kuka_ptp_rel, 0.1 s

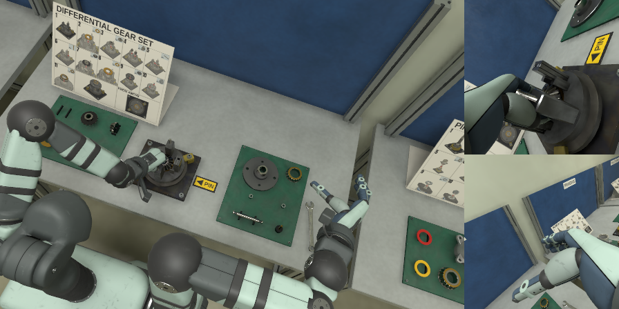R joints 170 -11 -91 107 -80 -6 74, 384 -426 1379, 83 44 -35, 47 -88 0, 81, tips 13 -10 103, 18 89 104, 3 90 105, -11 90 102. L joints 130 5 46 126 40 37 -3, 466 13 937, 25 0 -97, -89 40 -23, 2, tips 10 -30 104, 13 -53 106, 5 -37 58, -8 -34 52. Torso joints 714. Base. Camera 33 -221 2039, 45 2 -89, 31 -94 13

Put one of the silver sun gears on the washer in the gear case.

R: PTP_REL {A1 0.10, A2 -0.01, A3 -0.09, A4 0.08, A5 -0.07, A6 -0.08, A7 -0.08}
L: PTP_REL {A1 0.92, A2 1.58, A3 -0.01, A4 0.33, A5 -1.73, A6 -1.08, A7 -3.20}
L: GRIP(3.3)
